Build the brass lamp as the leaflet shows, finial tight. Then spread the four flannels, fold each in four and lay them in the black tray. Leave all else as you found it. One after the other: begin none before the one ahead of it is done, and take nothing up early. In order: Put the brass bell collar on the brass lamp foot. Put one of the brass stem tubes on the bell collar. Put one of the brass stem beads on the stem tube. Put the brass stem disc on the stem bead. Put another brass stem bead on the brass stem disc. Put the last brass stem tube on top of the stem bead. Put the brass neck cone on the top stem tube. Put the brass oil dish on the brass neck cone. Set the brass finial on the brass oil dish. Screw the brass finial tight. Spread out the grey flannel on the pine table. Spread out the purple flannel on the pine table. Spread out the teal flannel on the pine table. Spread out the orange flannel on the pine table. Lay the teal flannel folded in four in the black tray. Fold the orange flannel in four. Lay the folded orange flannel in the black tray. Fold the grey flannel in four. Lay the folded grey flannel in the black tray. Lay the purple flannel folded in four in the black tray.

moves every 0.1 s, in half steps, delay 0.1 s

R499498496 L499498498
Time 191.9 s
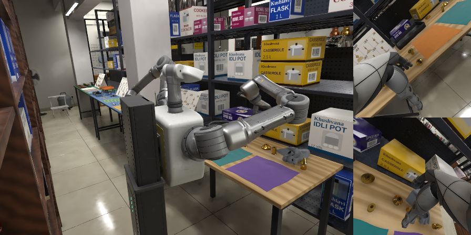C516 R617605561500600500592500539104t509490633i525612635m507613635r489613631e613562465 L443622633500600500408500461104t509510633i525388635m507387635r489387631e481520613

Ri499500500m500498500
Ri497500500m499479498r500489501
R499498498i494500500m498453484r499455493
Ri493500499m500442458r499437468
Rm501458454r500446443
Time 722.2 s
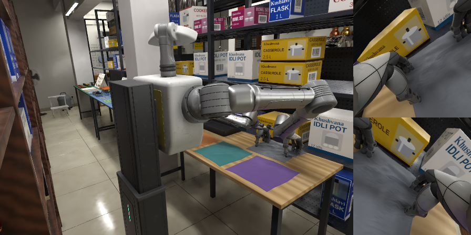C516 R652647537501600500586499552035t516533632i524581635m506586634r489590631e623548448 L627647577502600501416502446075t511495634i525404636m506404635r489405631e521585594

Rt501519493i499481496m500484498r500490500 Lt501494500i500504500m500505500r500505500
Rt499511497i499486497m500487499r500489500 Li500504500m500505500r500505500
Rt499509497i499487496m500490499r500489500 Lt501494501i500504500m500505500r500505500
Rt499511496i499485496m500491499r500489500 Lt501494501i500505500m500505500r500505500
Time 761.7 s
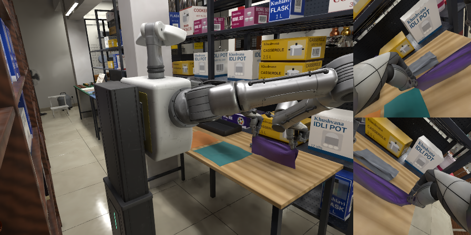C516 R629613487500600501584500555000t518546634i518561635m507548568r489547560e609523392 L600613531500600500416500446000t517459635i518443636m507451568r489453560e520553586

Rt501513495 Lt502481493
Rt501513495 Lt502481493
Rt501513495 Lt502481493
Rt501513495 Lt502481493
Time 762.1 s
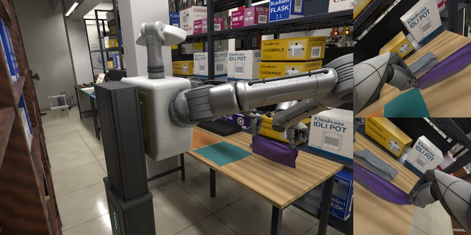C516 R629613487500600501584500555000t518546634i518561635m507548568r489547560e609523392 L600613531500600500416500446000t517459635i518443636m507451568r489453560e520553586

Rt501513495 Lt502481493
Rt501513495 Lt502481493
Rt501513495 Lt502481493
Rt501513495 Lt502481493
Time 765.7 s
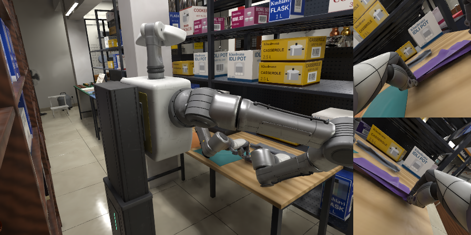C516 R614643477537589524575455549000t518546634i518561635m507548568r489547560e606564383 L585643522538589524425545452000t517459635i518443636m507451568r489453560e517585576

R486506491t501513495 L486504493t502480493e501510491
Rt501513495 L490502497t502480493e501504497
Rt501513495 L496500501499500498500t502480493
Rt501513495 L499498503t502480493
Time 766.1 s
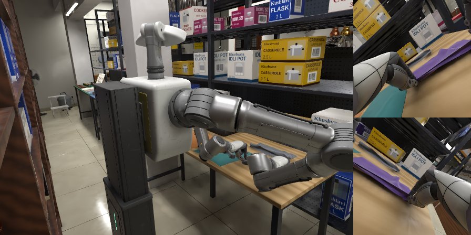C516 R612644476539588526574453548000t518546634i518561635m507548568r489547560e605566383 L583644520540588525426547452000t517459635i518443636m507451568r489453560e517587575

Rt501513495 Lt502480493
R497498499t501513495 Lt502480493
Rt501511496i502487496r500499501 Lt502482494i503516494
R497498499t499501498i500496498m500499503r500498504 L496496501t501493497i501505498m500501504r500502504
Rt498487500i499509500m500499504r500497508 Lt499508499i499489500m500501509r500501505
Rt497481500i498515500m500500508r500500507 Lt497516499i497482499m500499509r500503508
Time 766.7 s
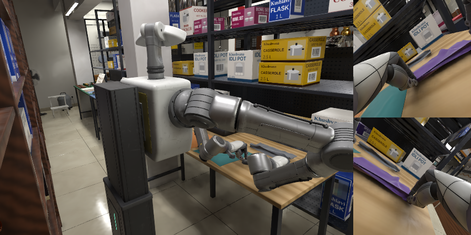C516 R612643476539588526574453548000t517544634i518560635m507548570r489545563e605566383 L583643521540588525426547452000t517458635i519442636m507452570r489454562e517587575

Rt497482501i498516501m500500506r500499506 Lt497517500i497481499m500500507r500501506
Rt498490500i499509500m500500503r500499504 Lt498511500i498488500m500500502r500501505
Ri500502500m500500502 Lt500503500i500497500m500500502r500500503
R496496501m500500502 Lm500500502
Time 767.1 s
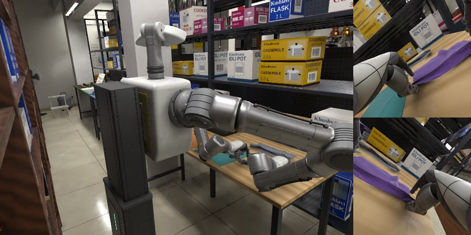C516 R612643476539588526574453548020t514526634i516576635m507548576r489544570e605566383 L583643521540588525426547452021t514475634i516423635m507452578r489456570e517587576

hold
Rm500500502 Lm500501501
Rm500500502
R497496499 L497496499
L496496500
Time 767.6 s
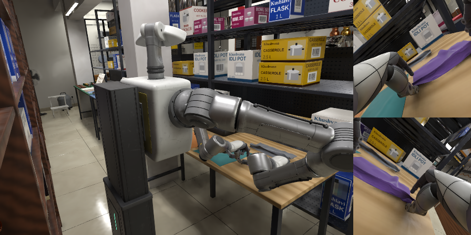C516 R612643476539588526574453548020t514525634i517576635m507547579r489543571e605566383 L583643521540588525426547452020t514474634i517424635m507453580r489456571e517587575

R496496500m500500501 L496496500
Re503496507
hold
hold
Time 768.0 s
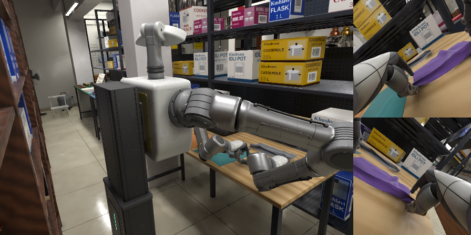C516 R612643476539588526574453548020t514525634i517576635m507547580r489543571e605565383 L583643521540588525426547452020t514474634i517424635m507453580r489456571e517587575

hold
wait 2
R491494495 L490494496499500503500
R484490491497500503500 L484492491498500505500
R479486489495500509500 L479486489497500508500
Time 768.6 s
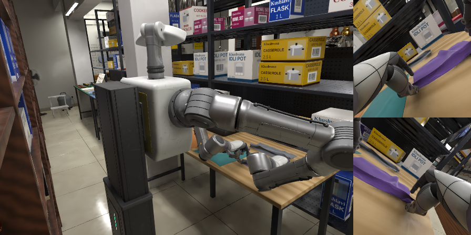C516 R611642475539589525574454548020t514525634i517576635m507547580r489543571e605565382 L582642520539589525425546452020t514474634i517424635m507453580r489456571e516587576

R476478488492500512500 L476478488492500512500
R479470489490500517500 L480472488488498518500e502484510
R484464491487500520500 L483466490487498520500e504476511
R489462494487500520500 L489462494488500520500
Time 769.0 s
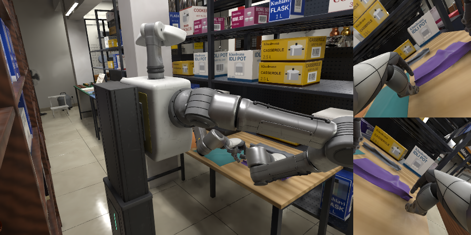C516 R606638472529594519579465551020t514525634i517576635m507547580r489543571e605557379 L577638517529594518421534449020t514474634i517424635m507453580r489456571e516584577

R495462498488500518500 L496460500490502517500
R499460503491500514500e506446504 L501460502491500514500
R504458505492500512500 L504460505492500512500
R507458506491500510500 L507458506494500511500
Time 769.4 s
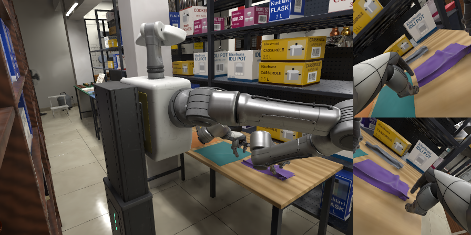C516 R605630472517598511582480553020t514525634i517576635m507547580r489543571e606546379 L576630516517598511418520447019t514474634i517424635m507453580r489456571e517579581

R507458508493500509500 L507458506493500509500e505466513
R507458506494500511500 L507458506493500509500
R507460506494500511500 L505462507494500511500
R504466505493500509500 L504468505495500509500
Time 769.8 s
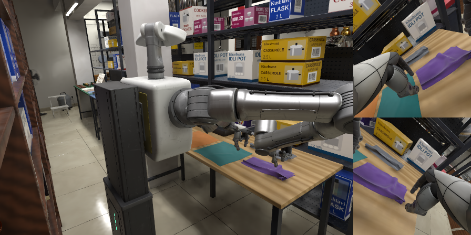C516 R607621473508599506584490554020t514525634i517576635m507547580r489543571e606536378 L578621517509599506416510446019t514474634i517424635m507453580r489456571e518572583

R501474504 L501476504496500506500
R499486503498500501500 L501486502497500503500
R498494501498500501500
R498498501
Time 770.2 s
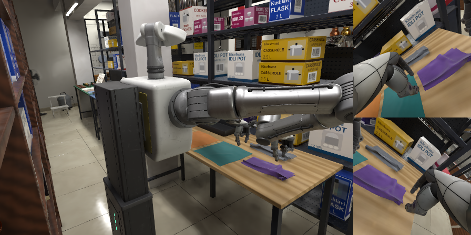C516 R607617473505600503584494554020t514525634i517576635m507547580r489543571e605533379 L579617518504600503416505446019t514474634i517424635m507453580r489456571e518570583

hold
hold
hold
R491500514t500503500i499498500 L489500515t500499500
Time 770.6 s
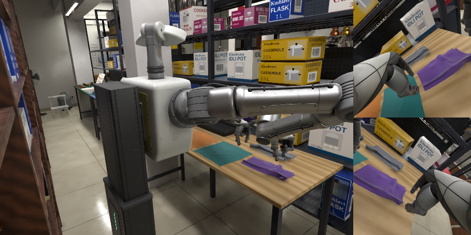C516 R608617473504600503584495554020t514525634i517576635m507547580r489543571e605533379 L579617518505600503416505446019t514474634i517424635m507453580r489456571e518570583

R482502531t500503500i500497500 L480504531t500495499i500505499
R470504549t501507499i501492498m500500498r500500498e525512563 L472506548498500501500t500498500i499501500e458492536
R463506560498500501500t500501500i500499500m499500500r500500501e527514580 L465508559t500498500i500502500e447488545
R461508565t500502500i500497500r500500501e526518588 L463508564499500503500t501493499i501506499m500500498r500500498
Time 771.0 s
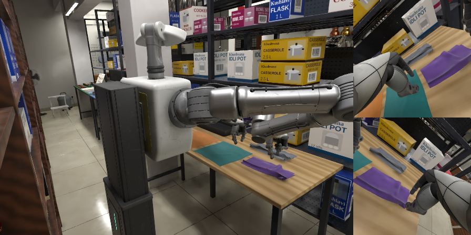C516 R602619483504600502584495554012t515530633i517570634m507547579r489543570e610536391 L573619527504600502416505446016t515472634i516426635m507453580r489456571e509569591

R461506565499500503500t499498501i499503501m500500501e521516586 L463506564t500499500i500501500m500500501r500501500
R461506565e517518586 L462506562t500502500m500500501
R462508562e509520589 L462508562r500500501
R462508562 L462510562499500503500
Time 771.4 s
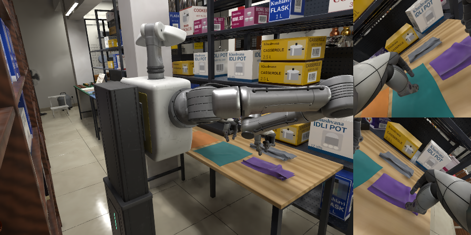C516 R594621497503600502584497554016t515528634i516573635m507547580r489543571e614540410 L566621541503600502416504446015t515471634i516427635m507453580r489457571e494567601

R461510565500500500500 L464512562
R463514564499500503500 L466514561
R464516562e494518582 L466516561
R465518559e489518582 L465518559498498501500
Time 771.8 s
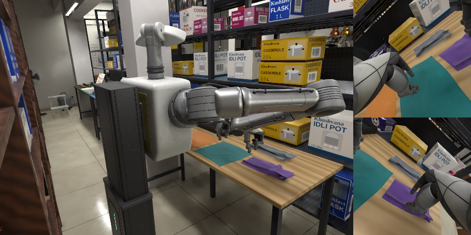C516 R586624511501600501584498554016t515528634i516573635m507547580r489543571e614544429 L558624555502600501416502446016t515472634i516427635m507453580r489456571e477565607

R465522559500500500500 L467522558
R468524560 L469526557501500502500
R469526557 L469526557e441480513
R469526557501500502500 L469526557498500501500
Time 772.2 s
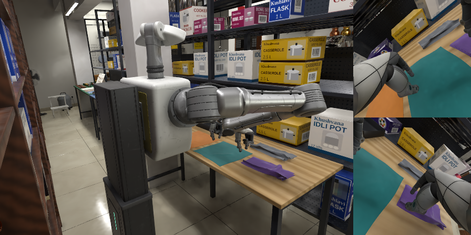C516 R579630525501600500584499554016t515528634i516573635m507547580r489543571e610550445 L551630568501600501416501446016t515472634i516427635m507453580r489456571e463561611

R468524556e477524561 L468524556
R473520545e479514551 L475518544
R482514531e484516534 L482514531
R493506514e491510516 L493506514
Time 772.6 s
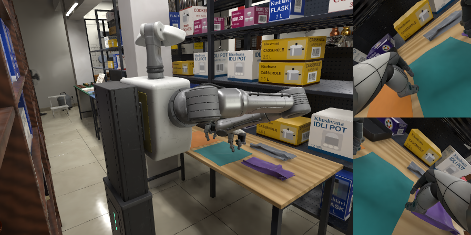C516 R574634536500600500584500554016t515528634i516573635m507547580r489543571e606555456 L546635579501600500416500446016t515472634i516427635m507453580r489456571e452559612

Re499502503
hold
hold
hold
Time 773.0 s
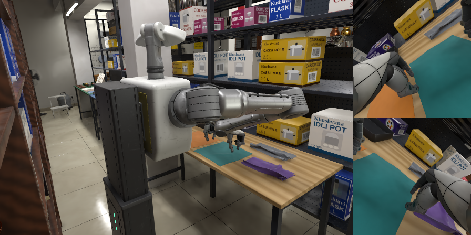C516 R574635536500600500584500554016t515528634i516573635m507547580r489543571e605555457 L546635579501600500416500446016t515472634i516427635m507453580r489456571e452559612

hold
hold
R500500496 L500498496
hold
hold
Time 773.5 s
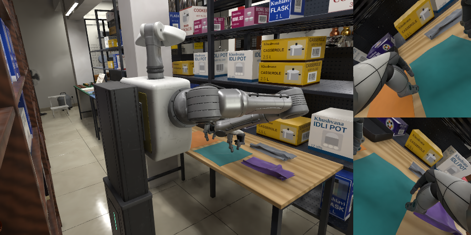C516 R574635536500600500584500554016t515528634i516573635m507547580r489543571e606555456 L546635579501600500416500446016t515472634i516427635m507453580r489456571e452559612

hold
R499502496 L499502498
R499508496500498500500 L501508497
R499514496 L503514497
R499518496 L504518499501498502500
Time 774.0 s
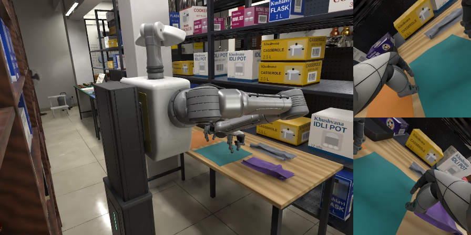C516 R574637536500600500584500555016t515528634i516573635m507547580r489543571e605556456 L546637579501600500416500446016t515472634i516427635m507453580r489456571e452560611

R500522496 L504520499
R500522496500498500500 L503520497
R499522496 L501522497
R499520496 L501522497
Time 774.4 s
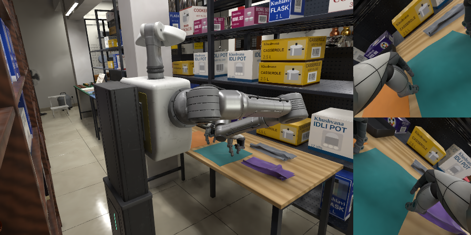C516 R574642535500600500583500556016t515528634i516573635m507547580r489543571e605560456 L547642579500600500417500445016t515472634i516427635m507453580r489456571e454564611

R499520498 L501520497500498500500
R499518498e496512501 L501518497
R499516496e497506503 L501514497
R499510496 L499510498
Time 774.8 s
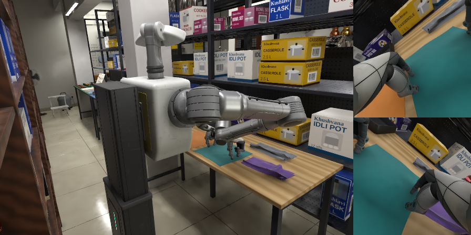C516 R574646535500600500583500556016t515528634i516573635m507547580r489543571e604563456 L547646579499600500417499444016t515472634i516427635m507453580r489456571e455567610

R499504498 L499506498
hold
L499504498500500500500
Rt500499500
hold
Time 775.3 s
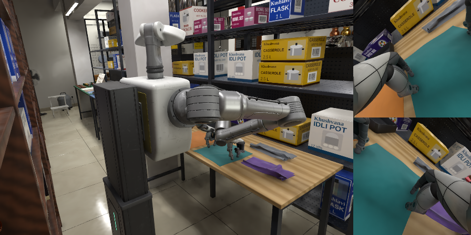C516 R574646535500600500583500556016t515528634i516573635m507547580r489543571e604563456 L547647579500600500417501444016t515472634i516428635m507453580r489456571e454568610

Rt500502500i500498500 Lt500498500
R496504495t501505500i500495500 L494502496t501495500i500504500
R493504494 L491502495
R493504492t501505500i501494500 L491504493t501496500
R493504492t501504500i501494500 L493504492t500497500i500505500
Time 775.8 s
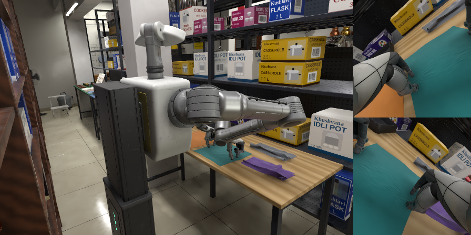C516 R573646535500600500583500556009t516533634i516570636m507547580r489543571e604563456 L546646578501600500417501444010t516468634i516430635m507453580r489456571e454568610

R493504492t501503500i501494500 L493504492t500497500
R493504492t501503500i501493499 L491504493t500497500i500505500
R493506492t501503500i501492499 L491504493t501497500i501506500
R493506492t501503500i501493499 L491504493t501497500
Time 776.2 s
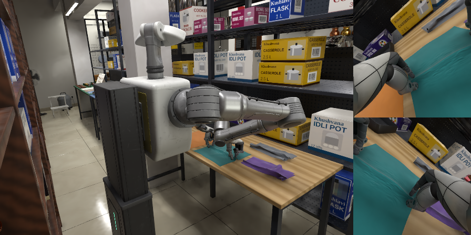C516 R572646534501600501583499556002t516537634i517564636m507547580r489543571e604564456 L545646578501600500417501444004t516464634i517434636m507453580r489456571e453568610

R493504492t500503501i500494500 Li501506500
R493504494t500502501i500495500 L493504494t501497501i501506500
Rt500502501i500495500 Li501506500
Rt501504500i501493499 Lt501496500i501507499
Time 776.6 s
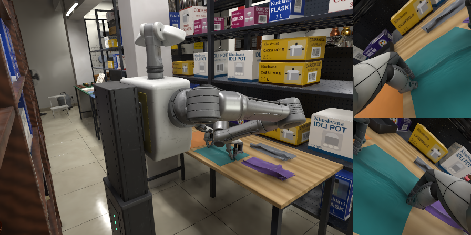C516 R571646533501600500583499556000t517542635i517559636m507547580r489543571e604564456 L544646577501600500417501444000t517461635i517439636m507453580r489456571e452568610

Rt501505500i501493498 Lt501495500i501507499
Rt501506500i501497499 Lt501494500i501506499
Rt500504499i501493498 Li500501500
Rt501509497i502486496m500500498r500500498 Lt500497499i500503499
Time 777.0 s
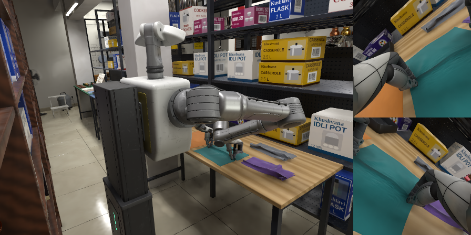C516 R570646533500600500583500556000t517544635i517560637m507547580r489543571e604564456 L544646577500600500417500444000t517458636i518442636m507453580r489456571e452568610

R499506498t501514494i503480493m500500496r500500497 Lt501491497i501510497m500500499r500500499
Rt502517494i504480493r500500497 Lt502485495i503516494m500500496r500500497
Rt502517494m500500497r500500497 Lt502482494i503519493
R499502496t502517494m500500497r500500497 L497502499t502482494m500500496r500500497
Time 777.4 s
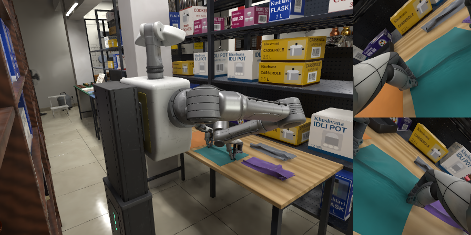C516 R571646533500600500583500556000t517543635i525556636m507547576r489543568e604564456 L544646577500600500417500444000t517458635i518443636m507453577r489456569e452568610

R499498498t502516494i496484493m500500497r500500497 L499498498t502482494m500500497r500500497
R501492497t502517494m500500497r500500497 L499490498t502482493m500500497r500500497
R501484497t502516494m500500497r500501497 L499482498t502481493m500500497r500499497e504482505
R501478497t502517494i499482493m500500497r500501497 L499478498500502500500t502481493m500500497r500499497
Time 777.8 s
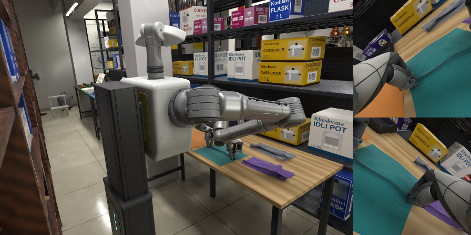C516 R571645533500600500583500556000t517543635i520556636m507547572r489544564e604563456 L544645577500600500417500444000t517459635i518444636m507453573r489456565e453566610

R501476497t502518494m500500497r500501497 L499476498t502481493m500500497r500499497
R501478497500502500500t502518494m500501497r500501498 L500478500t502481493m500500497r500499497
R502478499t502519493r500501498e503484501 L500478500t502481493m500500497
R502478499t502519493r500502499e501482504 L500478500t502481493m500499498r500499498
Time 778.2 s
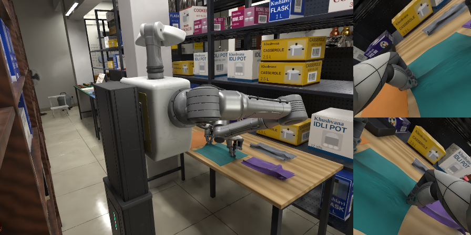C516 R571640533500600500584500555000t517541636i518556636m507548568r489545561e605560456 L544640577500600500417500445000t517459635i518444636m507453569r489455561e452563611

R501478497t502519493e503482501 L500478500502502499500t502481493m500499498r500499499
R501482497t502519493 L499480498t502481493m500499499
R501486497t502519493 L499484498t502481493
R501492497500502500500t502519493 L499490498t502481494
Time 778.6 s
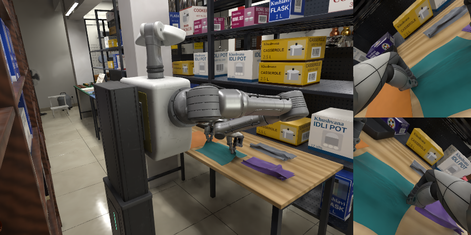C516 R572636533500600500584500555000t517541635i518555636m507548568r489547560e605557456 L544636578500600500416500446000t517459635i518444636m507452568r489454560e452560611

Rt502520493 Lt502481494
Rt502520493 Lt502481493
Rt502520493 Lt502481493
Rt502520493 Lt502481493
R501492497t502520493 L501494497t502481493
R502486499t502520493 L502486499t502481493
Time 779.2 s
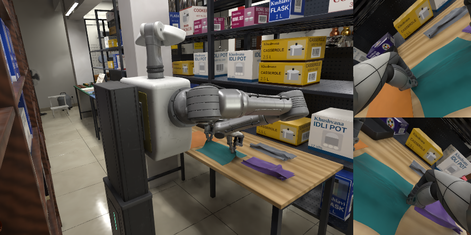C516 R572636533500600500584500554000t517541635i518555636m507548568r489547560e606556456 L544636578500600500416500446000t517459635i518444636m507452568r489454560e452560611

R504476500t502520493 L503476501t502481493
R507466502t502520493 L505466502t502481493
R507462502t502520493 L505462502t502481493
R507462502t502520493e503468501 L505462502t502481493
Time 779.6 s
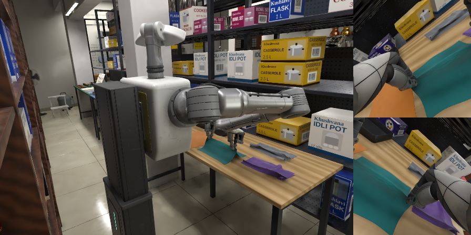C516 R573630534500600500584500554000t517541635i518555636m507548568r489547560e606552455 L545630579500600500416500446000t517459635i518444636m507452568r489454560e452556612

R510462503t502520493 L507462502t502481493
R510462503t502520493 L507462502t502481493
R510466504t502520493 L508464503t502481494
R514468507t502520493 L511466506t502481494
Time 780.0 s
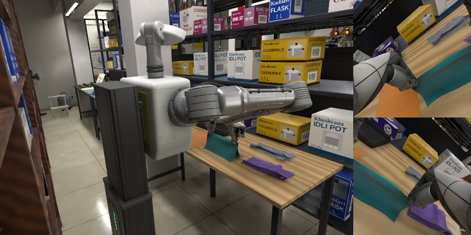C516 R575622535500600500584500554000t517541635i518555636m507548568r489547560e607546454 L547622580500600500416500446000t517459635i518444636m507452568r489454560e452551612

R518472508t502520493 L516470509t502481493
R521474511t502520493 L520476512t502481493
R525478514t502520493 L525478514t502481493e520484501
R527482515t502520493e500480500 L527480515t502481493e520486501
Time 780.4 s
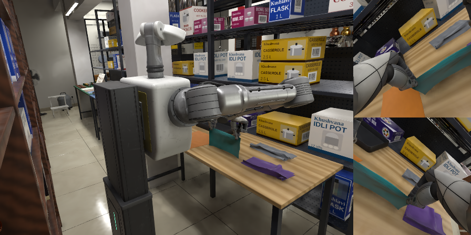C516 R579617538500600500584500554000t517541635i518555636m507548568r489547560e608542454 L551617582500600500416500446000t517459635i518444636m507452568r489454560e454547613

R527482515t502520493 L527482515t502481493e522488500
R527482515t502520493 L528482517t502481493
R528486517t502520493 L528486517t502481493
R528490517t502520493 L528488517t502481493
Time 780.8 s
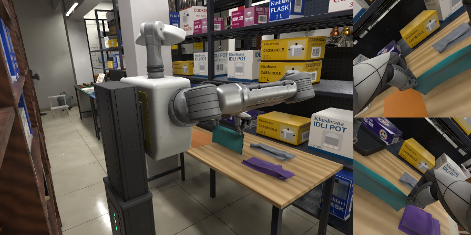C516 R586613542500600500584500554000t517541635i518555636m507548568r489547560e608539454 L557613586500600500416500446000t517459635i518444636m507452568r489454560e458545613

R530492516501500497500t502520493 L528492517501500497500t502481493
R530496516503500497500t502520493 L527496515t502481493
R530500516t502520493 L528500517503500497500t502481494
R530504516503500497500t502520493 L531502518t502481494
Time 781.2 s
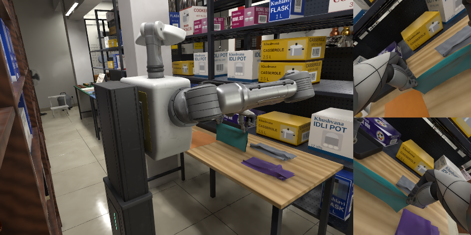C516 R592612547501600501584499554000t517541635i518555636m507548568r489547560e608539454 L564612591501600501416501446000t517459635i518444636m507452568r489454560e462545612

R525504514t502520493 L525502514503500497500t502481493
R519502510t502520493 L519500510t502481493
R510498504t502520493 L511500506501500497500t502481493
Rt502520493 Lt502481493
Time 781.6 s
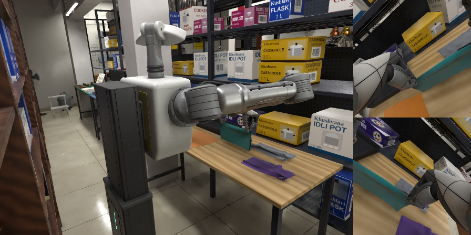C516 R598613550502600501584497554000t517541635i518555636m507548568r489547560e607540454 L569613594502600502416503446000t517459635i518444636m507452568r489454560e464547612

R499498496501500497500t502520493 Lt502481493
Rt502520493e501496502 Lt502481493
Rt502520493 Lt502481493
Rt502520493 Lt502481493
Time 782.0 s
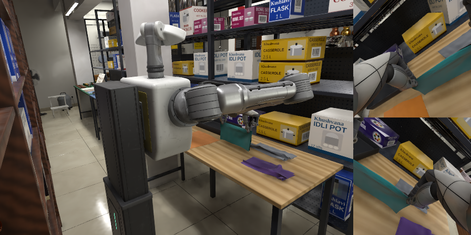C516 R598613550504600502584496554000t517541635i518555636m507548568r489547560e607539455 L570614594503600502416504446000t517459635i518444636m507452568r489454560e464547612

Rt502520493 Lt502481493
Rt502520493 Lt502481493
Rt502520493 Lt502481494
Rt502520493 Lt502481494
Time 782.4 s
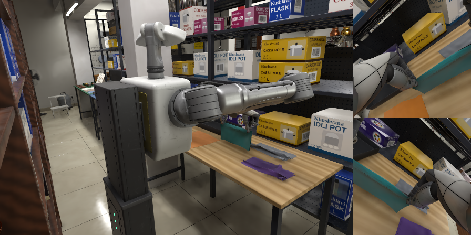C516 R598613550503600502584496554000t517541635i518555636m507548568r489547560e607539455 L570613594503600502416504446000t517459635i518444636m507452568r489454560e464547612

Rt502520493 Lt502481493
Rt502520493 Lt502481493
Rt502520493 Lt502481493
Rt502520493 Lt502481493
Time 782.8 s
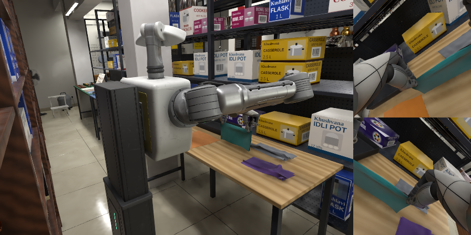C516 R598613550503600502584496554000t517541635i518555636m507548568r489547560e607539455 L570613594503600502416504446000t517459635i518444636m507452568r489454560e464547612

Rt502520493 Lt502481493
Rt502520493 Lt502481493
Rt502520493 Lt502481493
Rt502520493 Lt502481493
R499500498t502520493 L499500496t502481493
R499506496502500499500t502520493 L499506496501500497500t502481494
R496516495503500497500t502520493 L496514495503500497500t502481494e502510499
R495524493504500494500t502520493 L493524494504500494500t502481493e497520499
R493528494506500493500t502520493 L493528492505500491500t502481493e493530498
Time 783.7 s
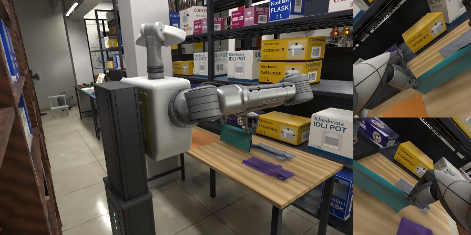C516 R597617550506600503584493554000t517541635i518555636m507548568r489547560e607542455 L569617594506600503416507446000t517459635i518444636m507452568r489454560e463550612

R488528492505500491500t502520493 L490528491505500491500t502481493e495528498
R485526489505500491500t502520493 L487526488506500493500t502481493e488532498
R483524485505500491500t502520493 L481524486505500491500t502481493e486534497
R479524485505500491500t502520493 L479522485505500491500t502481493e484528498
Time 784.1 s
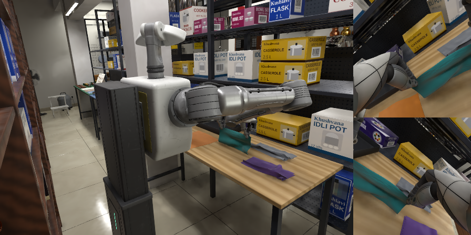C516 R595623548512599507583486554000t517541635i518555636m507548568r489547560e607548455 L567623592512599508417514446000t517459635i518444636m507452568r489454560e460556612

R478522483505500491500t502520493 L478522483505500491500t502481494
R478522483505500491500t502520493 L478522483505500491500t502481494
R478522483507500491500t502520493 L478522483505500491500t502481494
R479522485507500491500t502520493 L477522485505500491500t502481493
